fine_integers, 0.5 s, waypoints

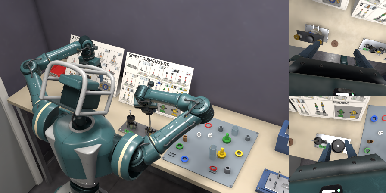R 424 -50 1068, 46 18 -87, 38 -93 1, 43. L 467 333 1121, 0 0 -100, 0 -100 0, 110. Base. Camera -631 -781 2175, 64 45 -62, 53 -85 -7
42370,-4969,106831,-28967,-5712,-7603,4309,46715,33334,112138,31415,26,14,11000,0,0,0

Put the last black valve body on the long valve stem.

42343,-4921,101694,-28862,-5841,-7673,4014,46713,33279,112114,31418,32,15,11000,-10,-3,0
